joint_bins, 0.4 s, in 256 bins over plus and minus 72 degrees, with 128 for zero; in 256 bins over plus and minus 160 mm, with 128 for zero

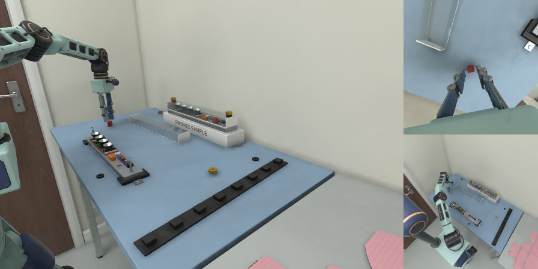R joints -63 77 -42 35 43 76 87, 469 543 50, 0 0 -100, -74 -67 0, 34. Torso joints 409. Base. Camera 135 -650 355, 56 75 -34, 79 -61 -4

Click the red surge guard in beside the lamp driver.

128 131 128 128 128 125 130 63 128 128 128 128
